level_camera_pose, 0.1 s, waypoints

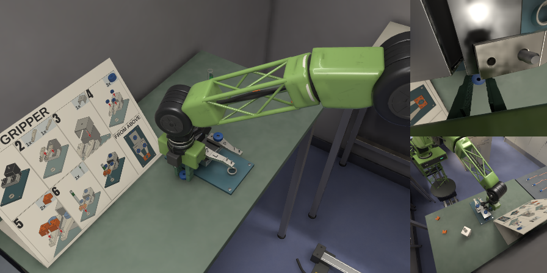R -67 840 641, 0 100 0, 86 0 -52, 25. Base. Camera 844, -1 73 68, 100 1 0
R483710410500600500586500448025 B500500500

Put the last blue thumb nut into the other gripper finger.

R483701410500600500586500448000
